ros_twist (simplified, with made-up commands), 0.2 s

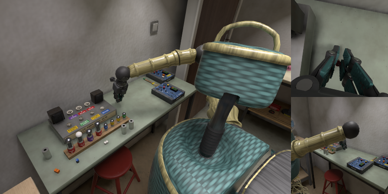R 751 -73 56, 34 0 -94, 2 -100 0, 12. Base. Camera -89 347 741, 64 -50 -59, -59 -81 5

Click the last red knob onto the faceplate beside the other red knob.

twist: {linear: {x: -0.041, y: -0.174, z: 0.082}, angular: {x: 0.01, y: 0.00, z: 1.32}}
gripper: {position: 0.000}
cmd_vel: {linear: {x: 0.000, y: 0.000}, angular: {z: 0.00}}
